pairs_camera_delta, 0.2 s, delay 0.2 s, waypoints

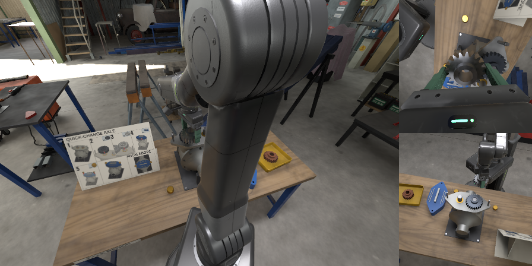R -36 3 651, 0 75 66, -58 -54 61, 86. Camera 793, 0 -75 -67

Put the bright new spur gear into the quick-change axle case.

position x=+52 y=-64 z=+60 rotation rx=+0.5 ry=+0.5 rz=+0.2 grip=-10
